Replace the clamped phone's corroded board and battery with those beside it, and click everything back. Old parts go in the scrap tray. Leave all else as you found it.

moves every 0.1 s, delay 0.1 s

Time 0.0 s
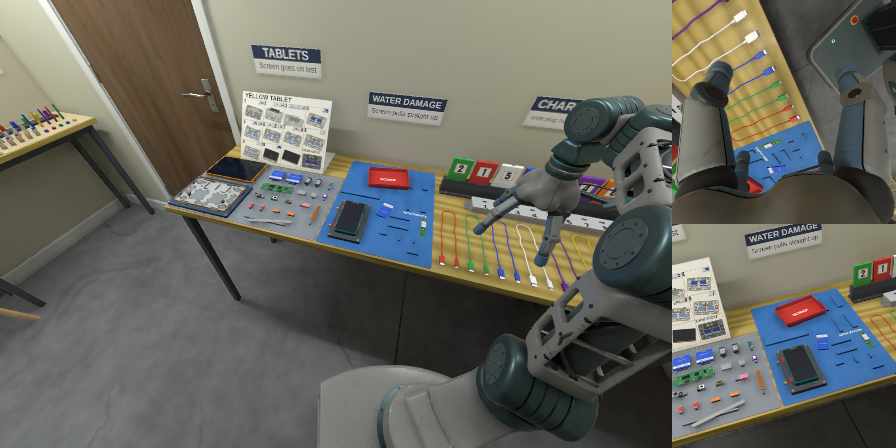C545 R611607353500600500400500498161t500407658i593500658m500593658r407500658e588550288

hold
B504500500
B515500500
B529500500
B542500499
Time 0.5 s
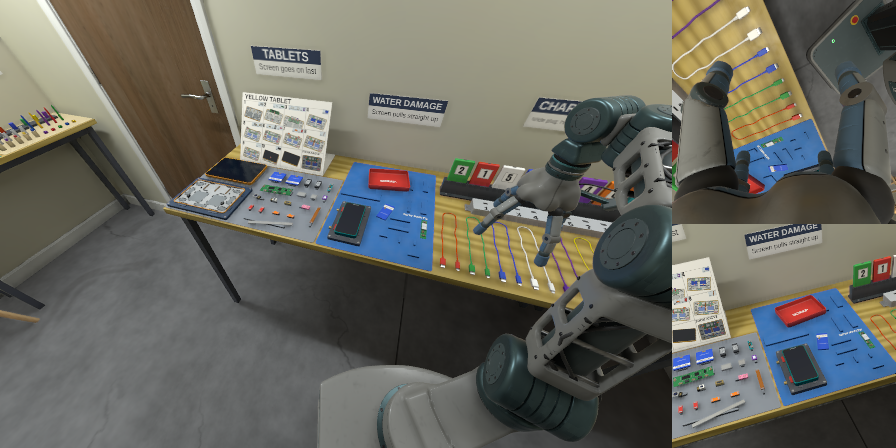C545 R611606353500600501400500498161t500407658i593500658m500593658r407500658e588550287

B551500499
B556500499
B558500499
B556500499
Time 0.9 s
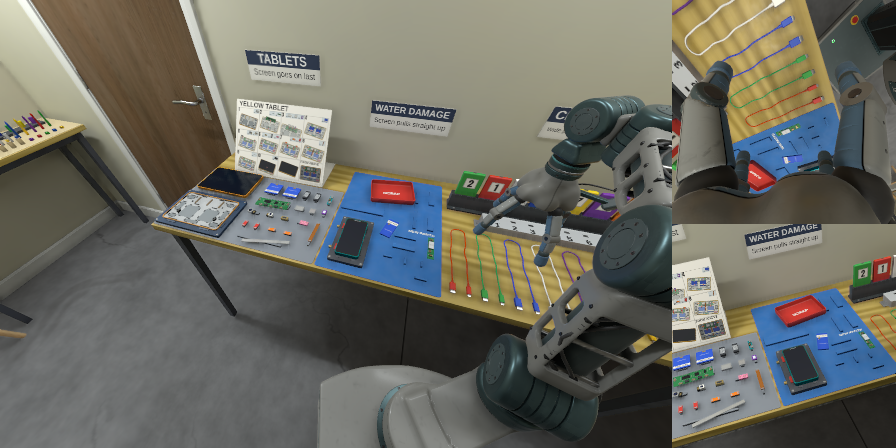C545 R611607353500600500400500498161t500407658i593500658m500593658r407500658e588550285

B550500500
B540500500
B528500500
B514500500
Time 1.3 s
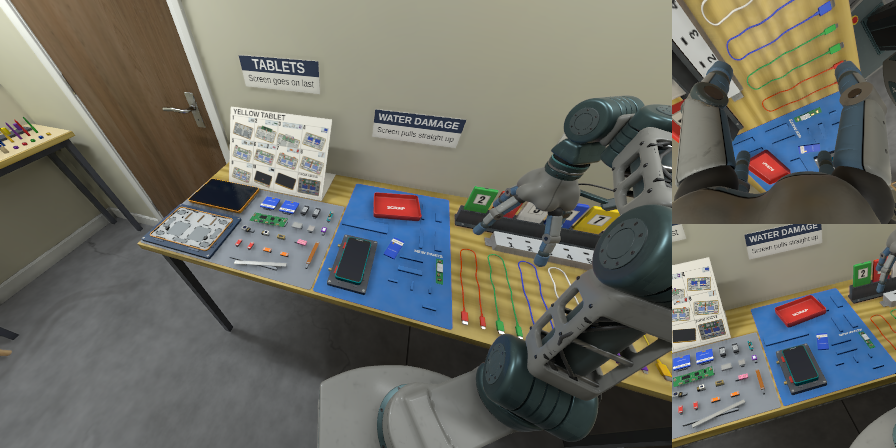C545 R611607353500600500400500498161t500407658i593500658m500593658r407500658e588550287

hold
hold
hold
hold
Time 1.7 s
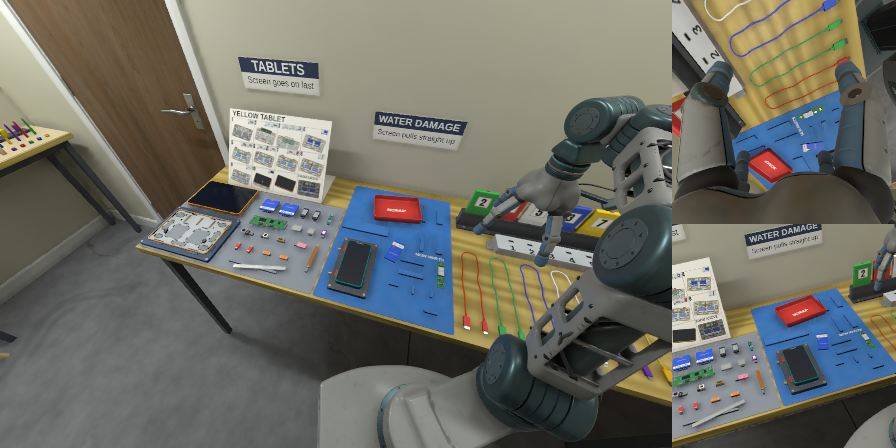C545 R611606353500600500400500498161t500407658i593500658m500593658r407500658e588550289

Ri501500500r499500500
Ri507500497r493500497
Ri517500491r483500491
Ri519500489r481500489
Ri522500485r478500485
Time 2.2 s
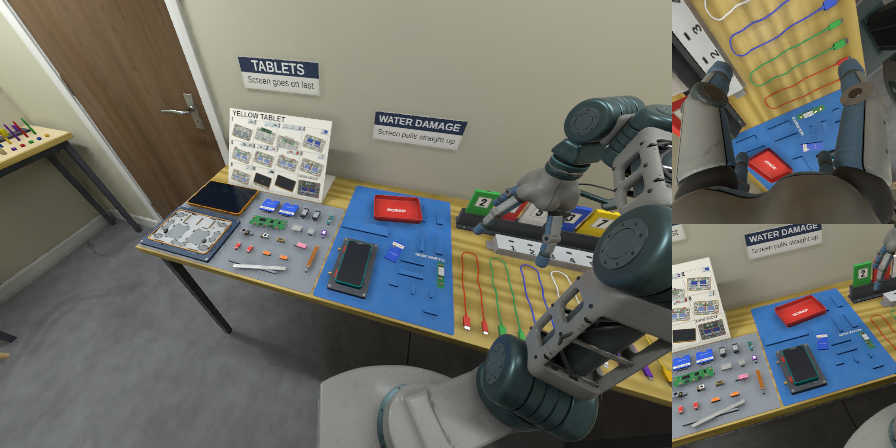C545 R611607353500600500400500498161t500407658i599500655m500593658r401500655e588550288

Ri517500488r483500488
Ri512500491r488500491
hold
hold
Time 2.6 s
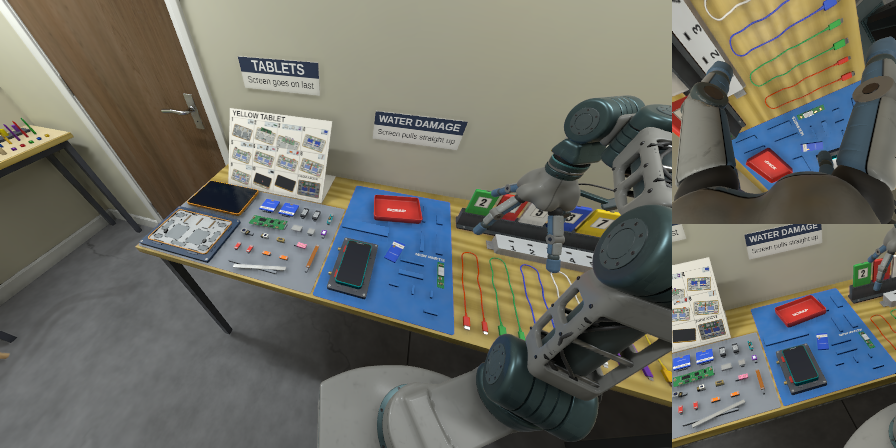C545 R611607353500600500400500498161t500407658i622500640m500593658r378500640e588550288

R499500501
R490501506500501500500
R471504516500503501500
R445508526500505502500
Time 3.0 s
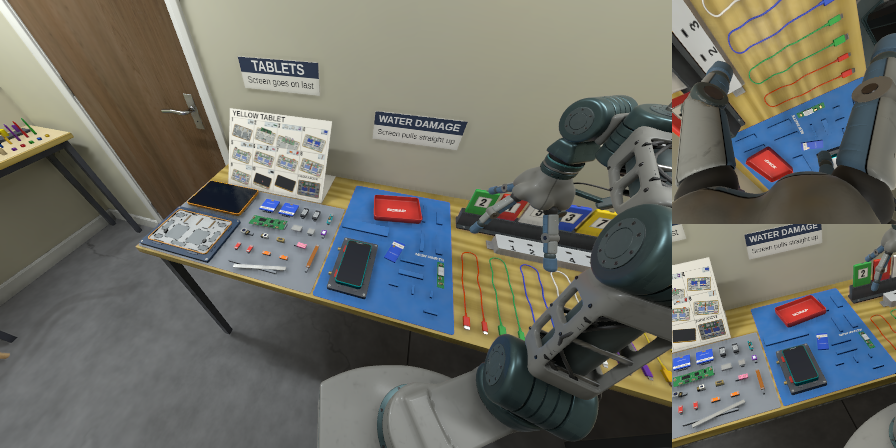C545 R607607355500600500400500499161t500407658i624500638m500593658r376500638e588550289

R420511531500507503500
R400514527499508502500
R387517517498509501500
R384519503499510501500
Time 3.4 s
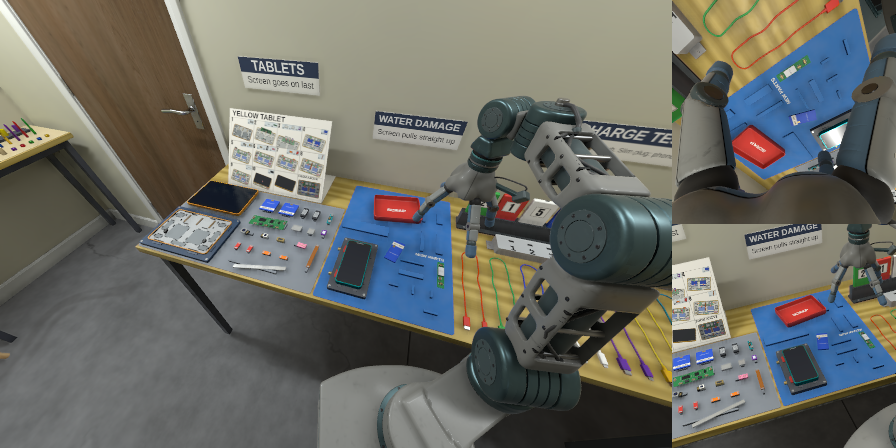C545 R571612366497600499401497510161t500407658i624500638m500593658r376500638e579550295

R389519489500510500500
R403517478500509499500
R421515473500508498500
R442512474501506498500
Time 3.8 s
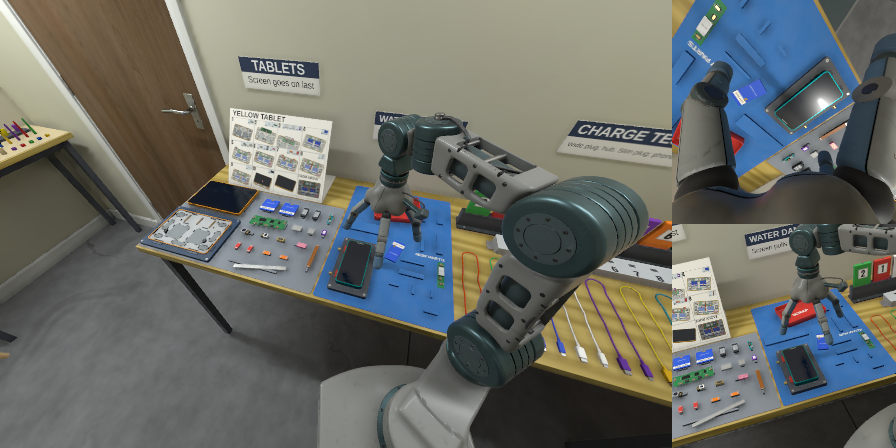C545 R527619361499600499403499524161t500407658i624500638m500593658r376500638e567549300

R463508480501504499500
R482504490
R495501497
hold
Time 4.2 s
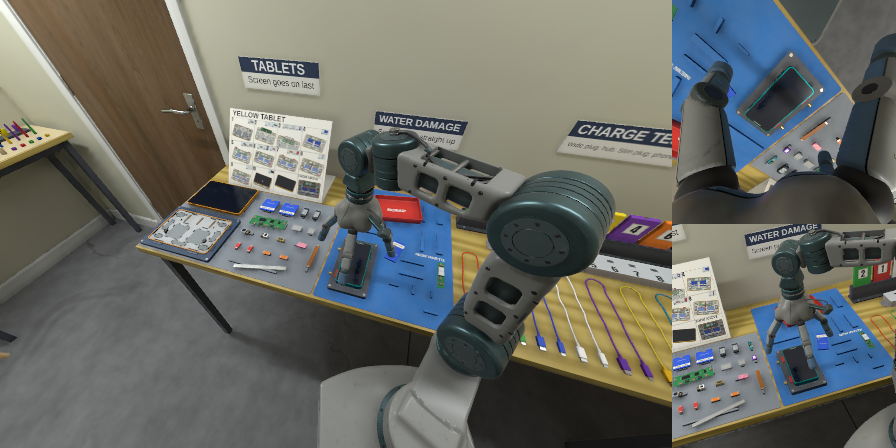C545 R513623354501600500405501530161t500407658i624500638m500593658r376500638e561549301

hold
hold
hold
Rt500505500m500496500
R500501501t500512500m500488500
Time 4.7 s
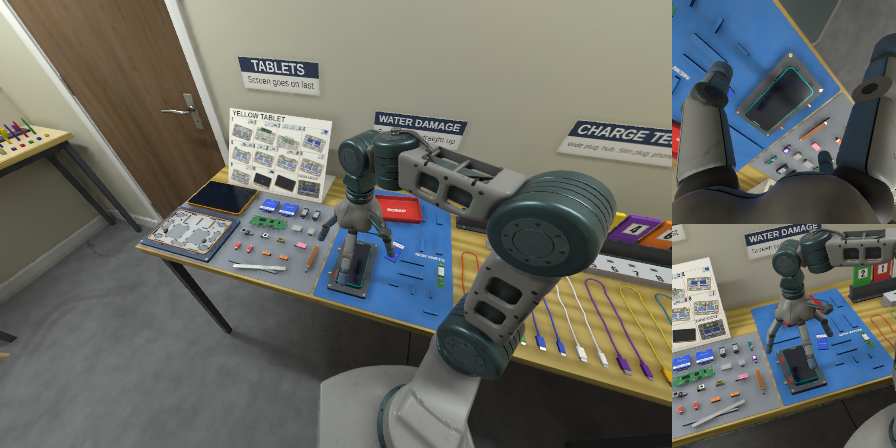C545 R514622354500600500404500529161t500407658i624500638m500593658r376500638e561549301

R501503502t500512500
R501504502t500511500m500489500
R501505502t500511500m500490500
R501505502t500511500m500489500
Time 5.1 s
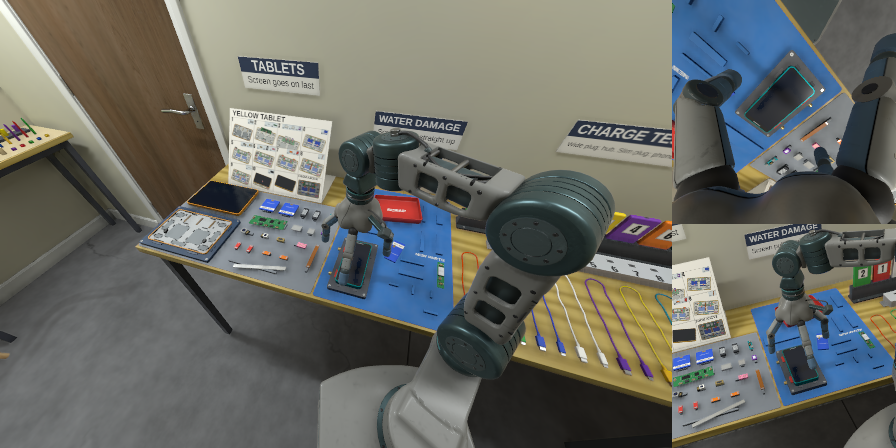C545 R514623355500600500404500529142t500420658i624500638m500581658r376500638e561549302

R501506503t500511500m500490500
R501506503t500511500m500490500
R501506503t500511500m500490500
R501506503t500511500m500489500
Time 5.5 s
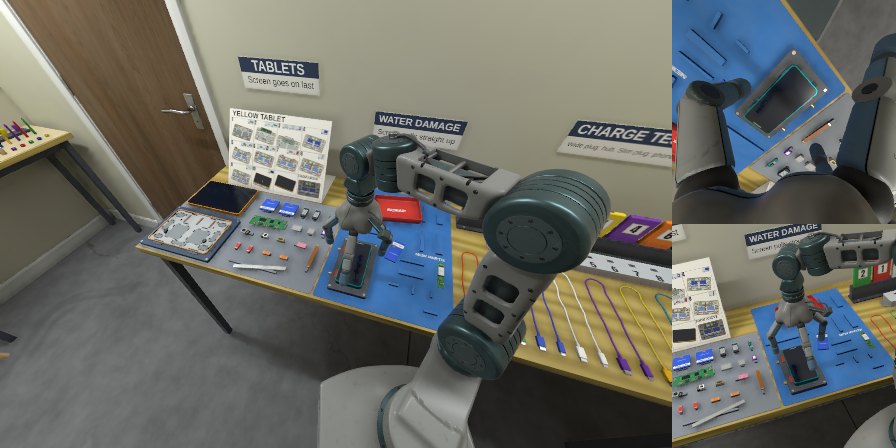C545 R514626356500600499404500529117t500434658i624500638m500570658r376500638e561549302

R501507503t500511500m500489500
R501507503t500504500m500489500
R501507503t500505500m500496500
R501507503m500495500
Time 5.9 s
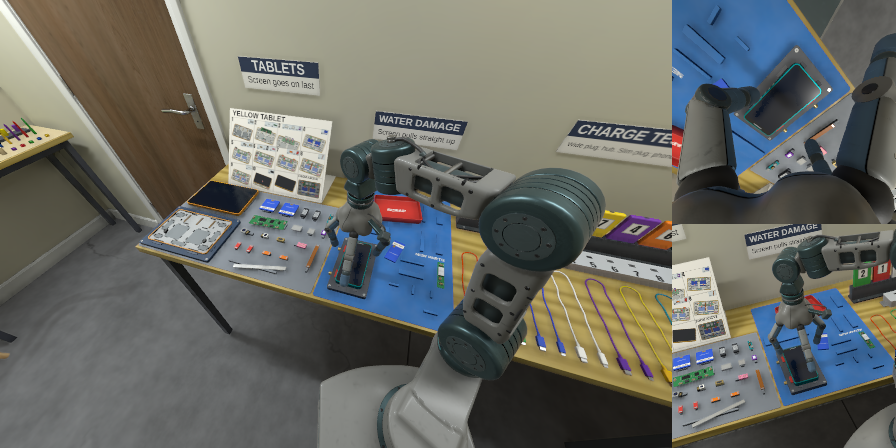C545 R515629357500600500404500529092t500446658i624500638m500557658r376500638e560549303

R501508503t500502499m500497499
R501508503t500505499i498500501m500491499r502500501
R501508503t500502499i499500500m500497499r501500500
R501509503t500499500i500500499m500499500r500500499
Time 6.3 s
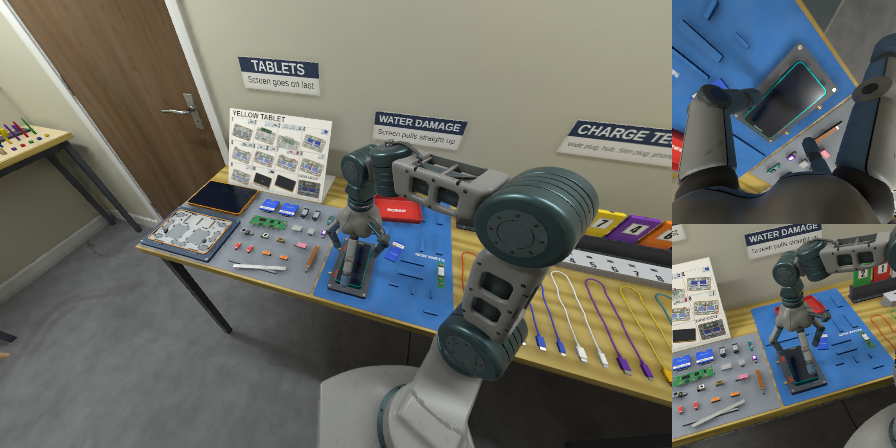C545 R515632359500600499404500529084t500449657i624500638m500552657r376500638e559550305

R501510503t500498500
R501511502i500500501r500500501
R501512503i501500500r499500500
R501513503i500500501r500500501
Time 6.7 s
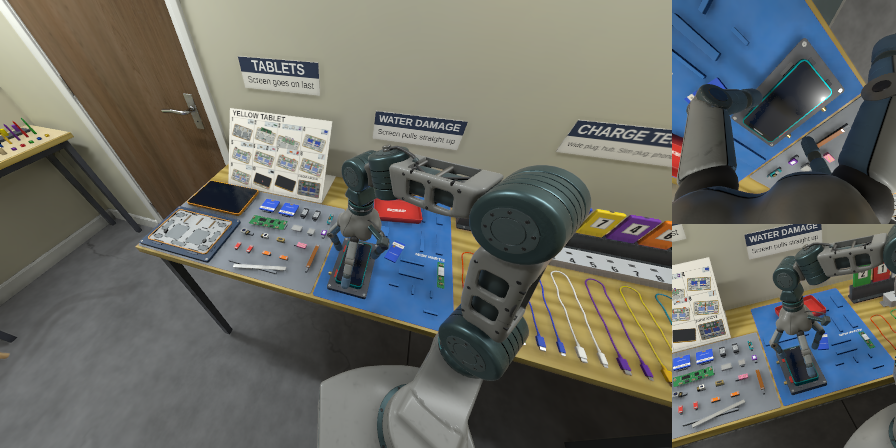C545 R515637360500600499404500529082t500449657i623500638m500550657r377500638e558550306

R501514503i501500500r499500500
R501515502
R500515501
R500514501
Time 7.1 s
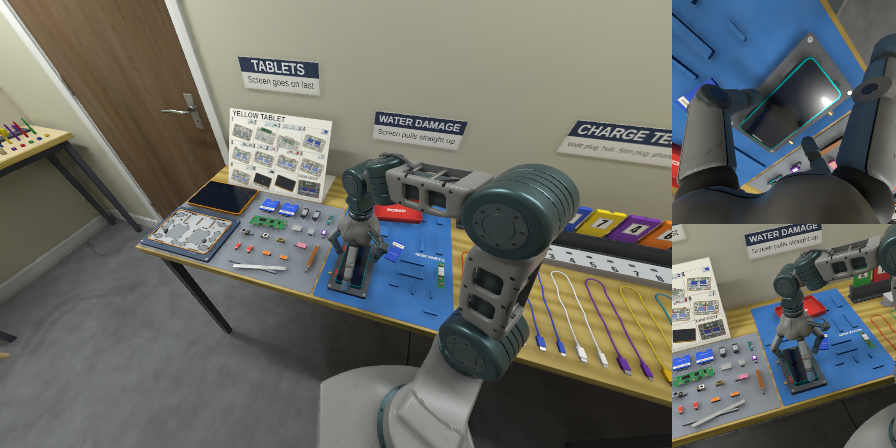C545 R516643361500600499404500529082t500449657i624500638m500550657r376500638e557551308

R500512500e500506503
R500511500e500504502
R501508499
R499505501
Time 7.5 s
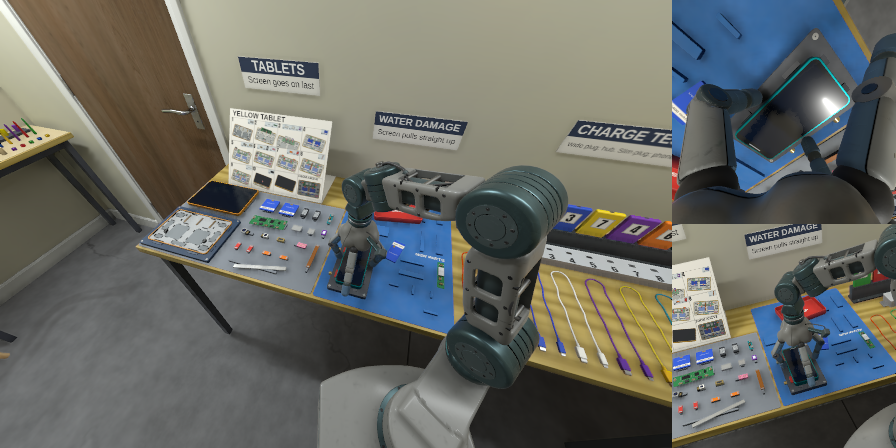C545 R516648361500600500404500529083t500449657i624500638m500551657r376500638e556553310

R500502500
hold
hold
R500502500
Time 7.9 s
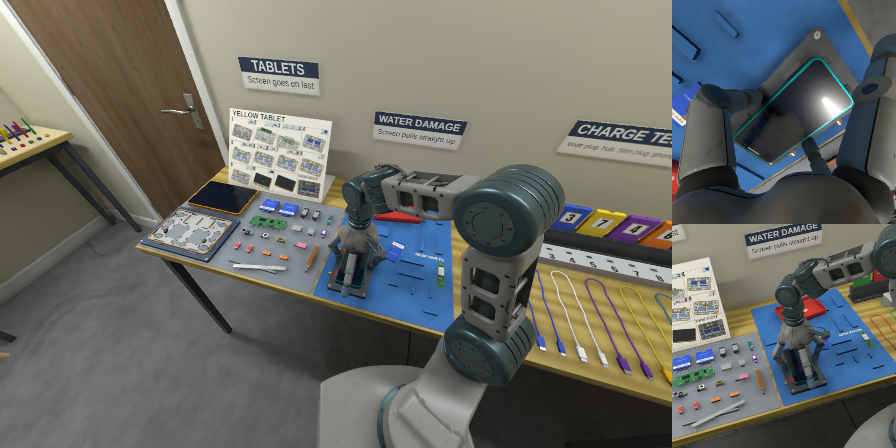C545 R516649361500600500404500529083t500449657i624500638m500551657r376500638e556553310

R500505500
hold
hold
R500501500t500505501m500495501
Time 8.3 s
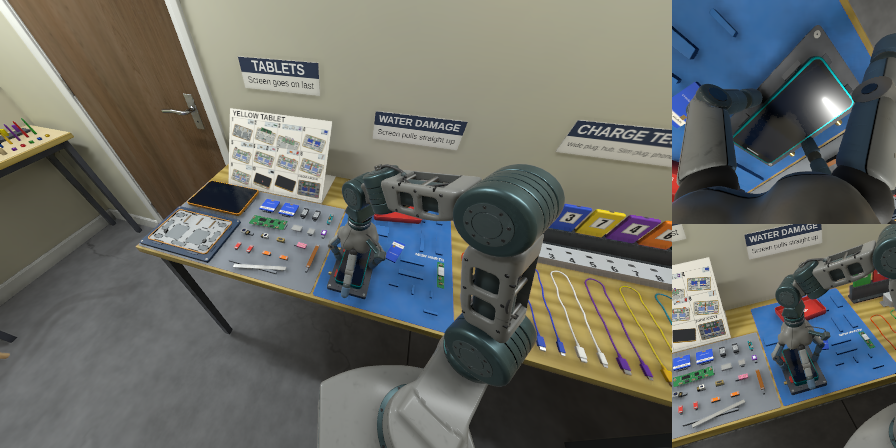C545 R516650361500600500404500529082t500449657i624500638m500550657r376500638e556553311

R500500500t500511501m500489501
Rt500511500m500488500
R500502500t500509500m500500499
R500503500t500515495i498500502m500476492r502500502
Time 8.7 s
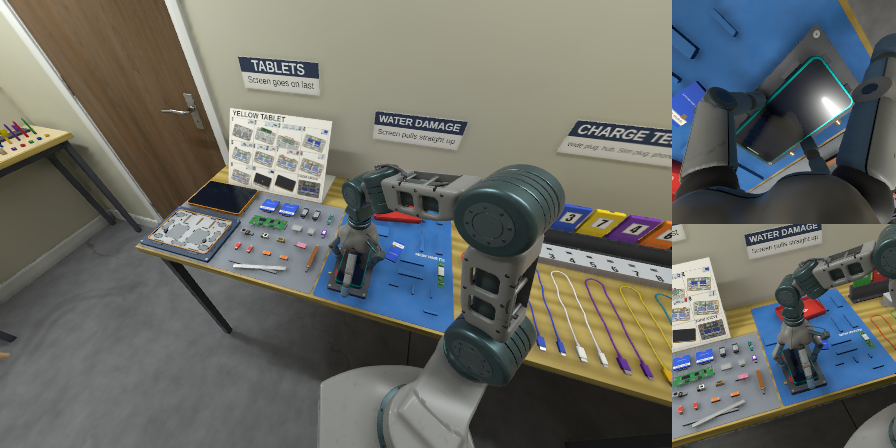C545 R515650361500600500404500529074t500455658i624500638m500548658r376500638e556553311

Rt500529488i495500504m500454479r505500504
Rt500539480i493500506m500439464r507500506
Ri493500506m500441466r507500506
R499499500i493500505r507500505
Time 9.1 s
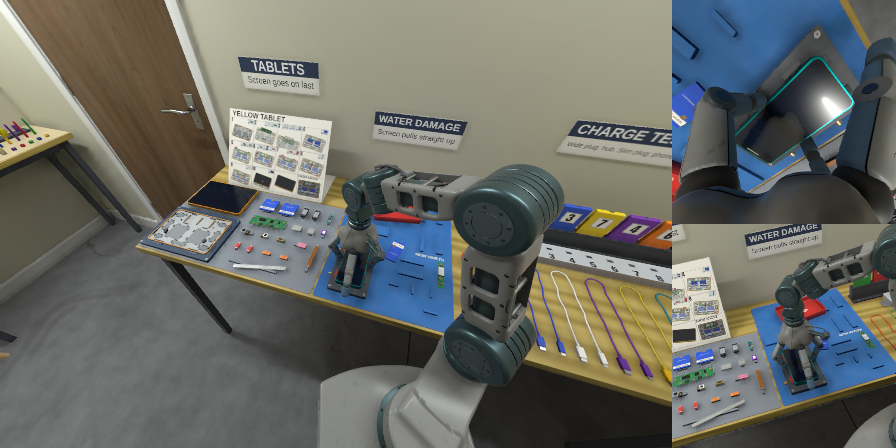C545 R516650361500600500404500529071t500457657i619500642m500547657r381500642e555553311

R499496500i493500505r507500505
R499494500i493500505r507500505
R500493500i493500505m500441465r507500505
R500493501i493500505m500441466r507500505
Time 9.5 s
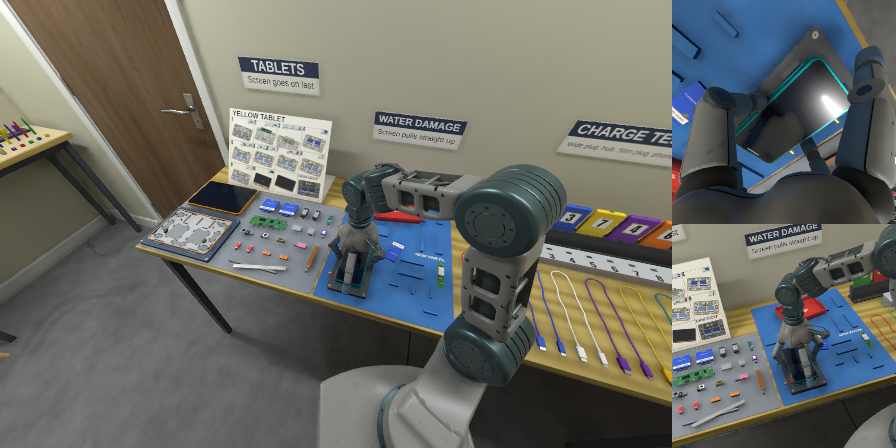C545 R515648361500600500404500529071t500458656i611500648m500547657r389500648e556552310

R500493500i493500504r507500504
R500491500
R500489501500501500500
R502488505500505500500t500537482i497500502r503500502
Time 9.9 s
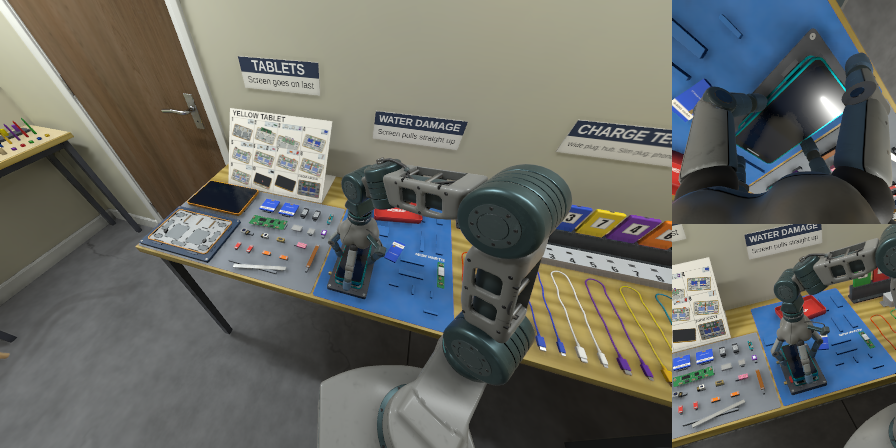C545 R515645361500600500404500529071t500458656i603500653m500547657r397500653e556552309

R503488510500512500500i496500502r504500502
R506490519500524500500
R509492528500535500500i499500500r501500500
R512495536500544500500i499500500r501500500
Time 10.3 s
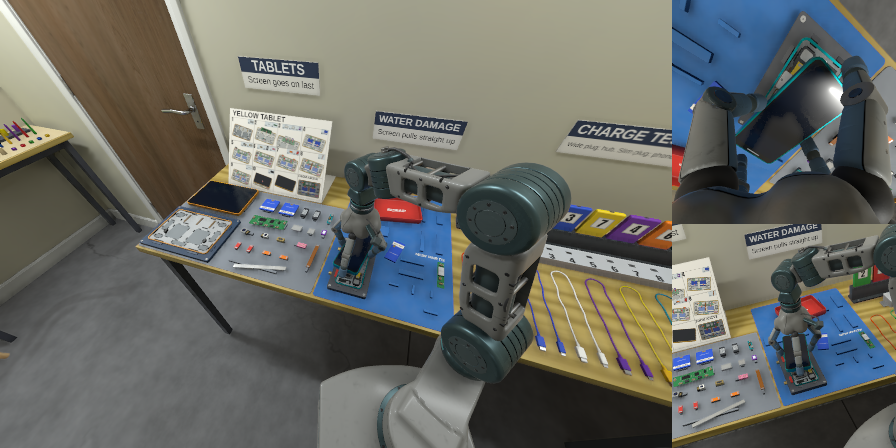C545 R517640367500600500415500553071t500458656i600500655m500547657r400500655e557552310

R513499541500550499500i498500501r502500501
R514503543500552499500
R514507543501552500500e495513529
R513511539501548500500
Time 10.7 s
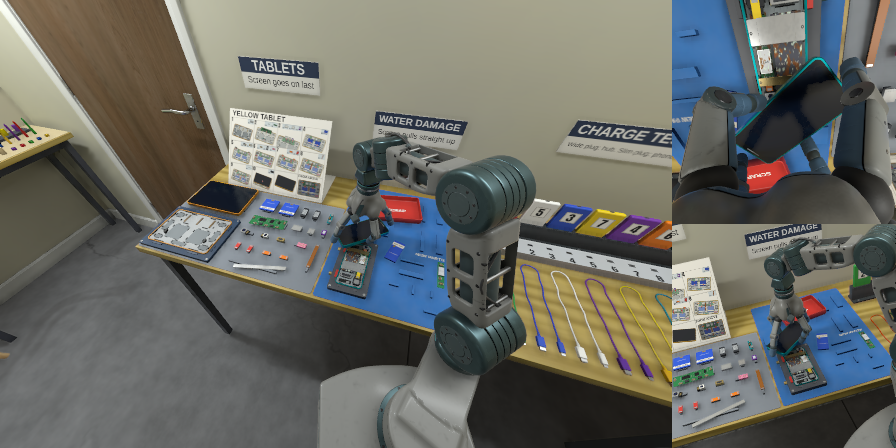C545 R523640385500600499473501596071t500458656i598500656m500547657r402500656e554555321

R512515532501541500500
R507519523501529500500
R504520514501517500500
R502513506501508500500
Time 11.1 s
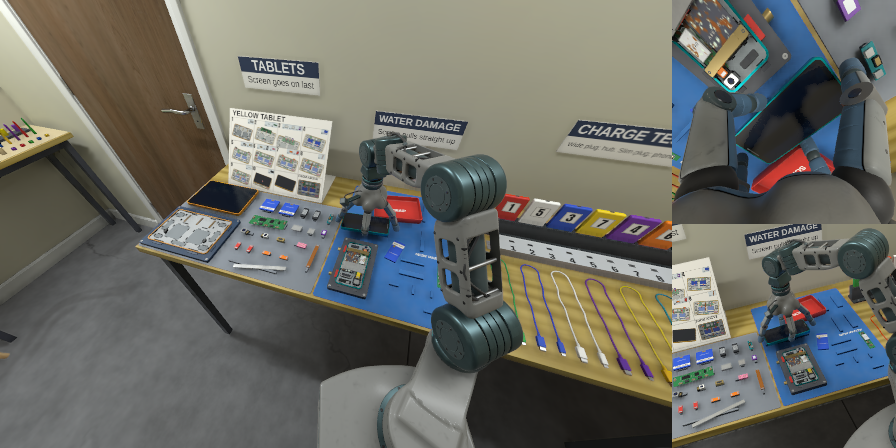C545 R527647397500600499525501597071t500458656i598500656m500547657r402500656e552560332

R501505502
hold
hold
R498501500t500535484i499500500m500443468r501500500
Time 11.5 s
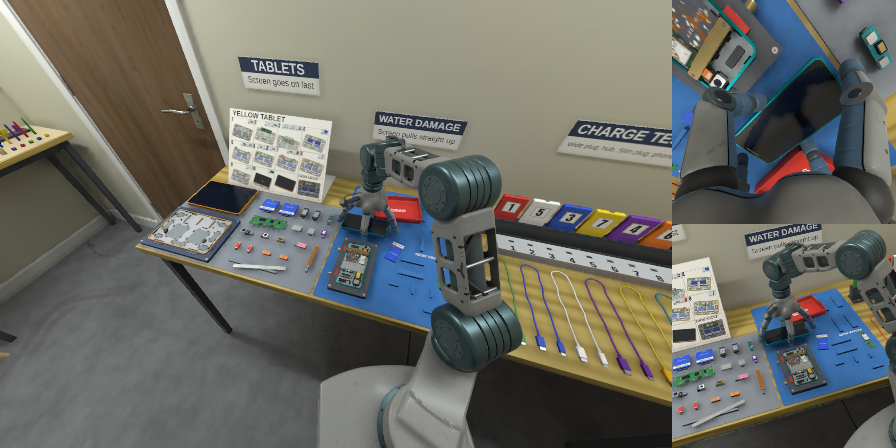C545 R528649398500600500530500596071t500458656i598500656m500547657r402500656e551562334

R497502500t500530488m500450476
R498504500t500524492i499500500m500457483
R500505500t500521494m500462486
R500505500t500519495m500465488
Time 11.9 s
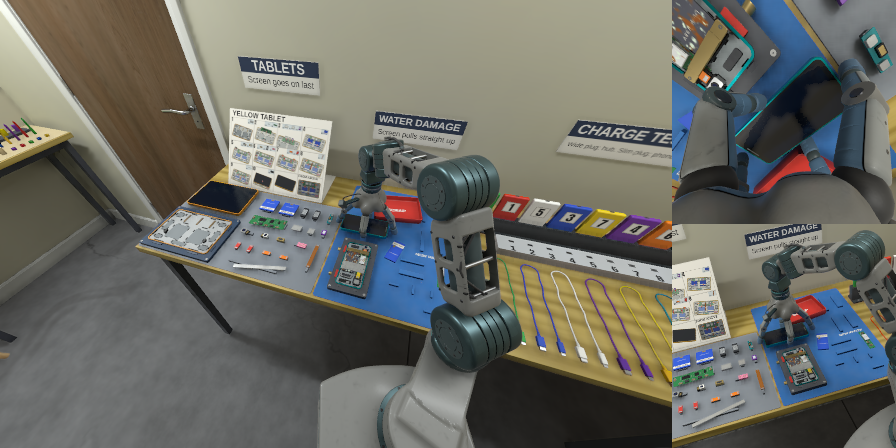C545 R527651398500600500529500596071t500457656i596500656m500547657r403500656e551562334

R500505500t500518495m500467489
Rt500517495i501500500m500469490
R500501500m500470491
Rt500516496m500471492
Rt500515496m500472492
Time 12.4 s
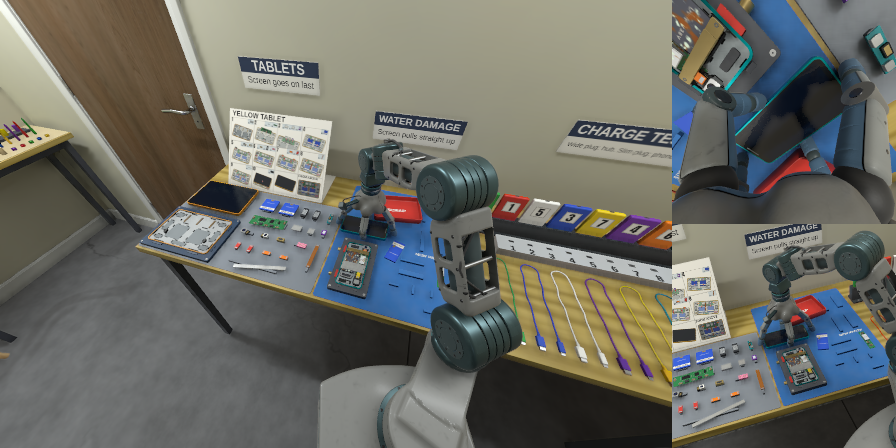C545 R527652398500600500529500596073t500456657i597500656m500548657r403500656e551562335

Rt500512497m500479494
Rt500504499m500493499
R500500500t500499500m500501500
Rt500497500m500503500
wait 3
Rt500498500i512500493m500499500r488500493
R500499500i518500489r482500490
R500497500t500498500i520500487
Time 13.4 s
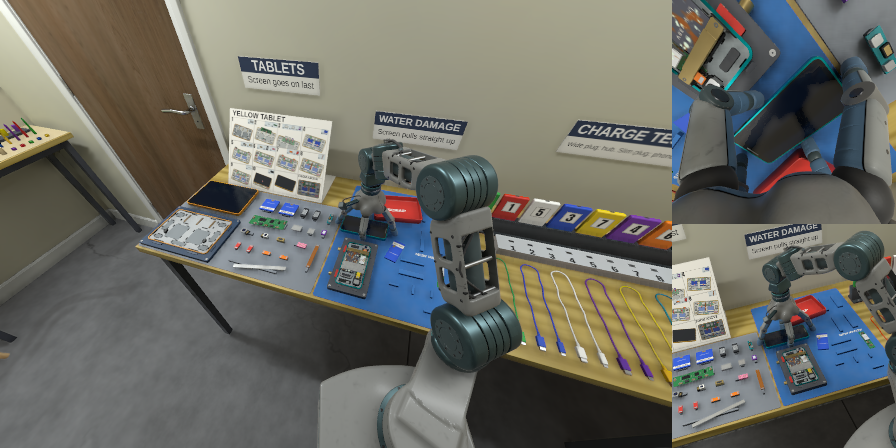C545 R527652398500600500529500596079t500452657i602500653m500550657r398500653e551562335

R500494500i515500489r487500491
R500486500r490500492
R500480500i505500496
R500485500i503500497r494500495
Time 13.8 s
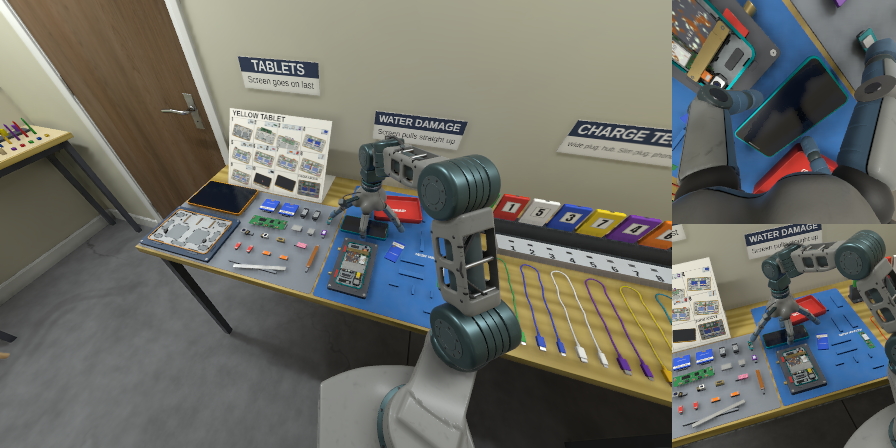C545 R527648398500600500529500596080t500451657i620500641m500550657r382500643e551561334

Ri503500498r496500497
R500500500t500499501i502500498
Rm500501500r498500499
Rt500510500i495500504m500489500r504500503
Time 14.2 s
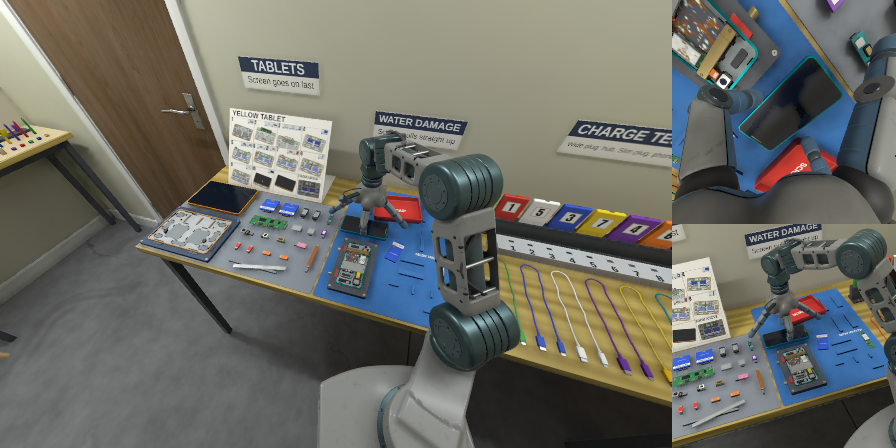C545 R527645398500600500529500596081t500450657i624500639m500550657r377500639e551561333

Rt500520502i486500511m500491503r514500511
Rt500520501m500491503
Rt500521499i478500514m500490502r522500514
Ri478500512m500487500r522500512
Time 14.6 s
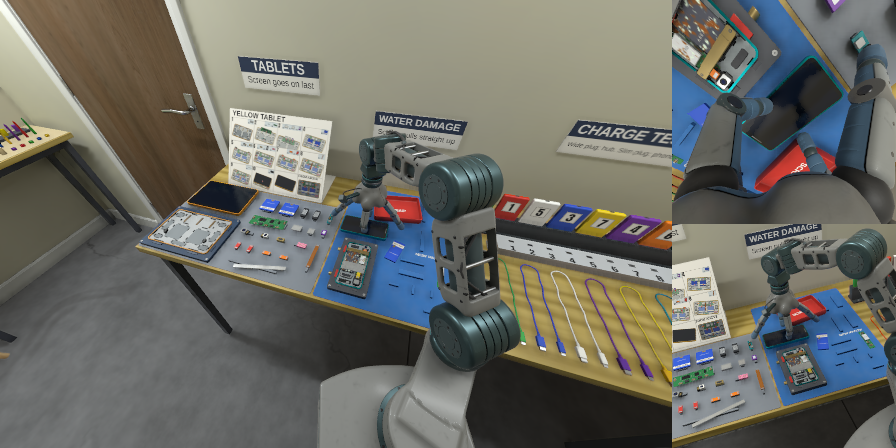C545 R527645398500600500529500596053t500469659i612500648m500541660r388500648e551561333

Rt500508499i477500511m500485499r523500511
Ri476500509m500485498r524500509
Ri476500507r524500507
Ri475500506r525500506
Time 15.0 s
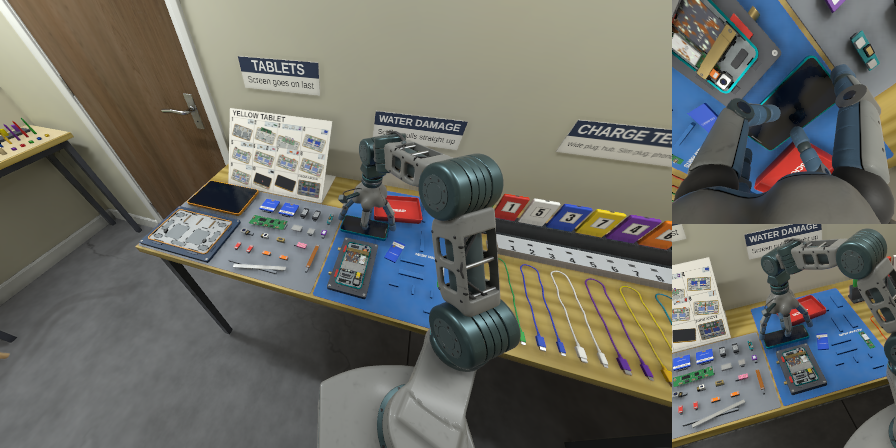C545 R527645398500600500529500596025t500480658i585500661m500524659r415500661e551561333

Ri475500504r525500504
Ri475500502r525500502
Ri475500500r525500500
Ri475500498r525500498
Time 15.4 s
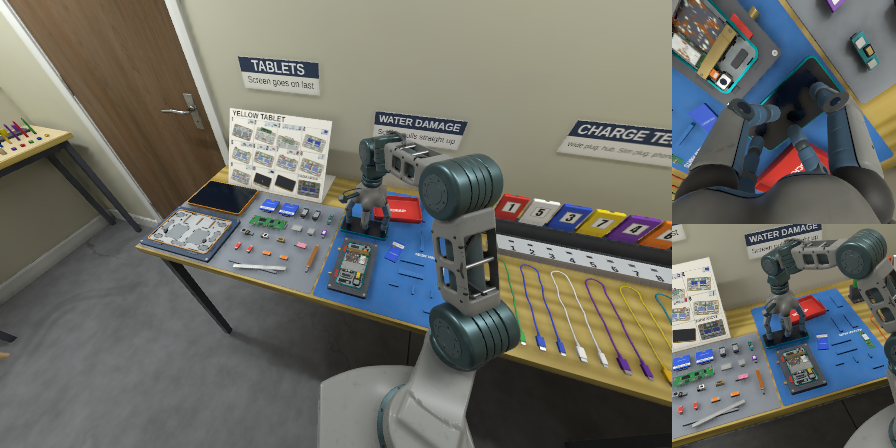C545 R527645398500600500529500596022t500480658i555500666m500520658r445500666e551561333

R500499499i478500497r523500497
R497492494500505500500i483500496r518500496
R494485485500512500500i487500496r513500496
R488485471500524500500i491500496r509500496
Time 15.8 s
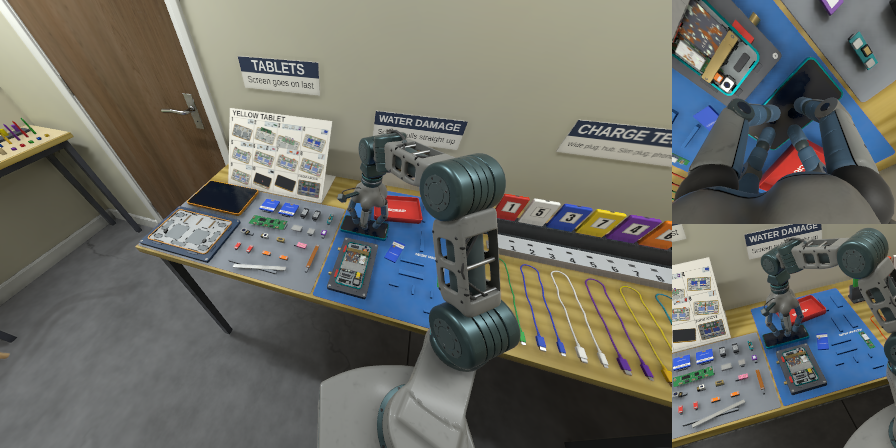C545 R526643396500600500534500594022t500480658i530500663m500520658r470500663e551560332

R484490459500534500500i492500496r507500496
R482497453500539500500i494500496r506500496
R483504454499538500500
R487511465499529500500
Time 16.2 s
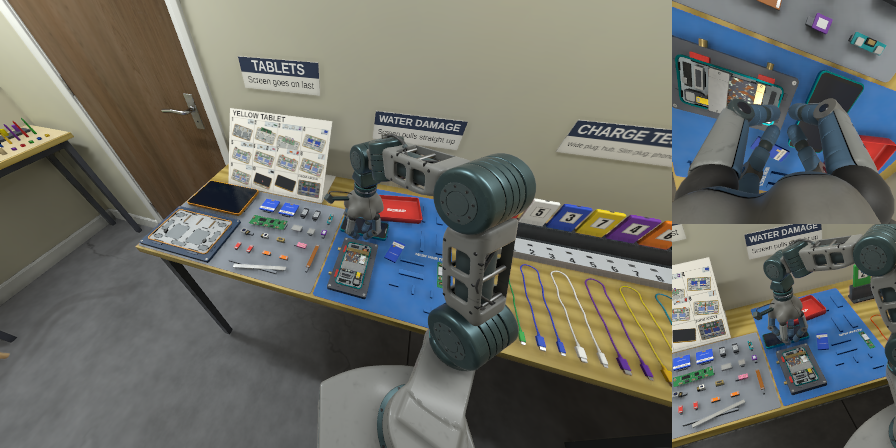C545 R520640379500600501575499567021t500480658i521500658m500520658r479500658e552554320

R492514479499518500500
R496514490499509500500e501503500
R499511497
R500508500
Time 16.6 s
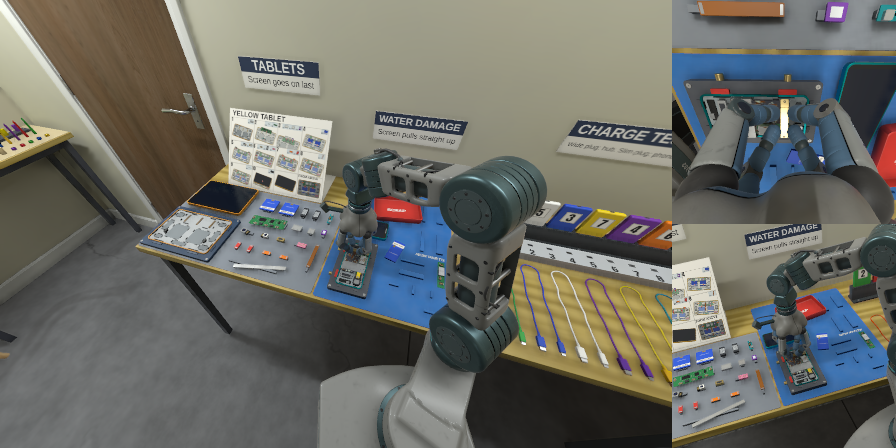C545 R516645371500600500588500547021t500480658i520500657m500520658r480500657e552552315

R500506501
hold
hold
hold
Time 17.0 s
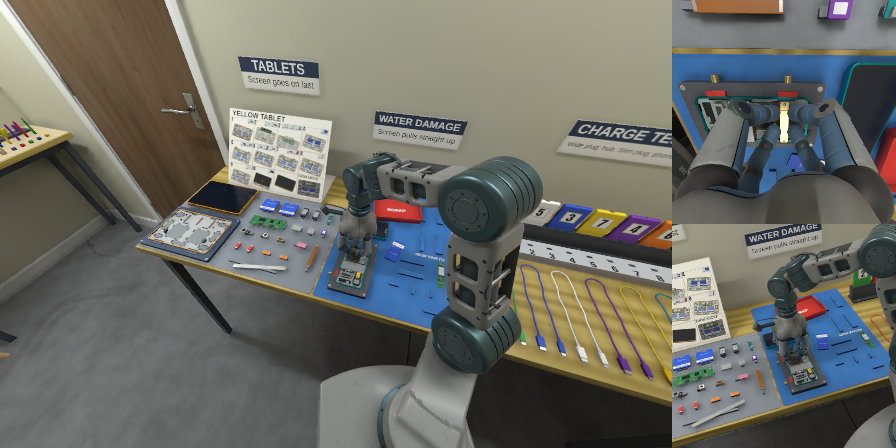C545 R516648371500600500588500547021t500480658i520500657m500520658r480500657e552553316

hold
Rt500522493i482500492m500482493r518500492
Rt500524491i480500490m500479489r520500490
Rt500522491i481500490m500479488r519500489
Rt500527485i480500488m500480488r520500487
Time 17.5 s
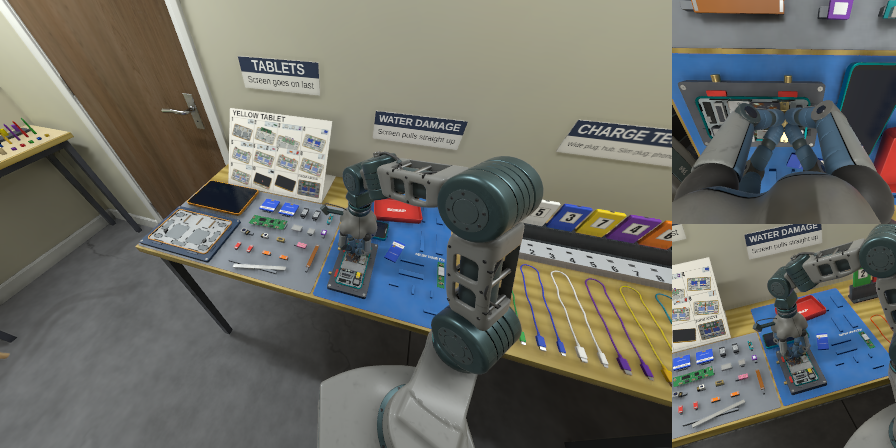C545 R516648371500600500588500547006t500489657i515500656m500514656r487500655e552553316

hold
hold
Ri485500491m500479487r519500488
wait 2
R500499500
R500498500
R500496500
R500495500
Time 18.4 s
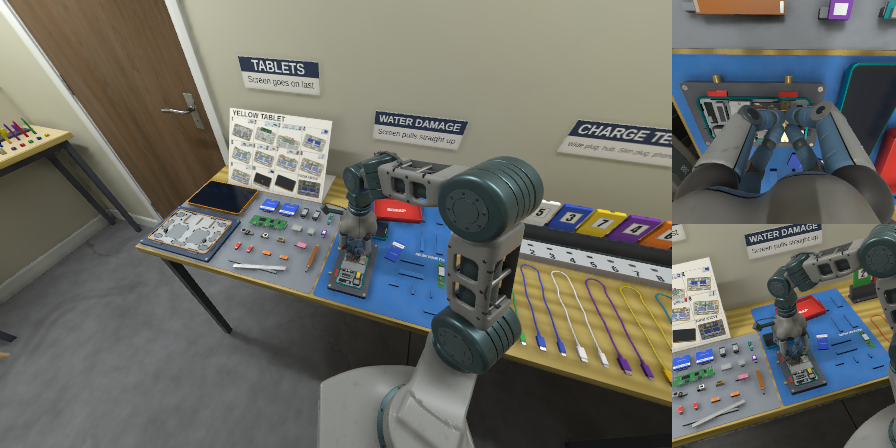C545 R516647371500600499588501547006t500490657i515500656m500515657r487500655e552553316

R500495500
R500495500
R500493500
R500493500
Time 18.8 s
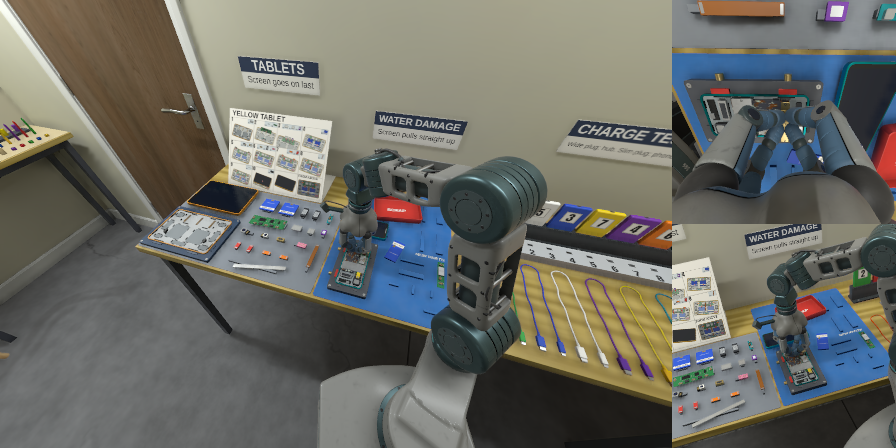C545 R516645371500600500588500547006t500490658i515500656m500515657r487500655e553552315

R500495500
hold
hold
hold
R501494506500504500500
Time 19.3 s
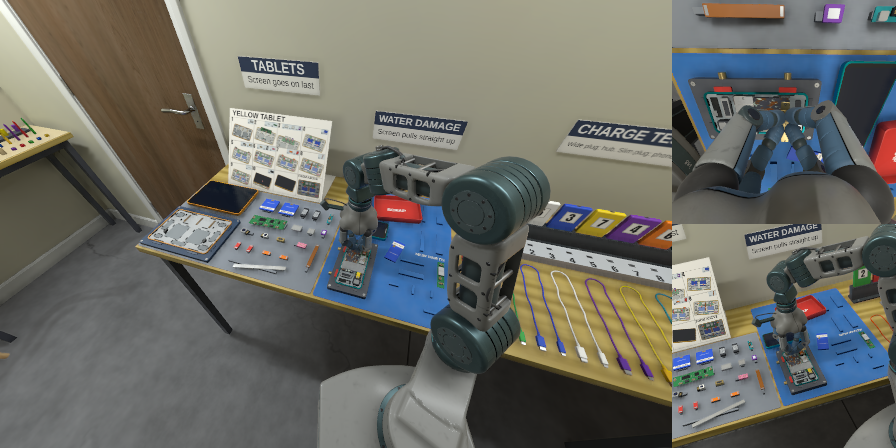C545 R516643371500600500588500547006t500490658i515500656m500515657r487500655e553552315

R502489513500510500500
R504488524500519500500
R506490535500528500500
R507493546500536500500
